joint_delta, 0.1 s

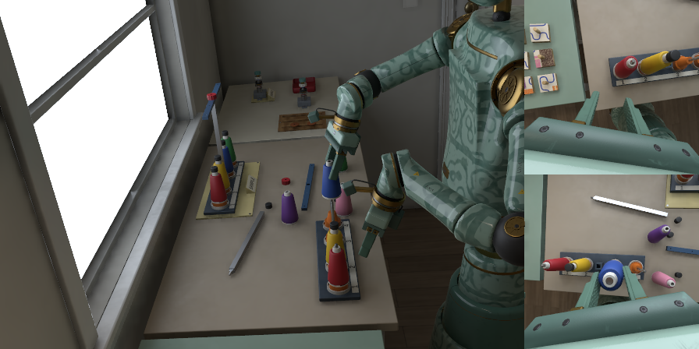R joints 65 17 -72 110 90 -123 -73, 437 -13 235, 34 8 -94, 27 -96 1, 39. L joints 26 59 -42 134 77 -100 -111, 369 246 174, 32 -11 -94, -34 -94 0, 44. Torso joints 435. Base. Camera 453 1366 936, 11 -89 -45, -99 -6 -11

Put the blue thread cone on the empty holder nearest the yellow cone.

R490503504500485513488496 B500500500
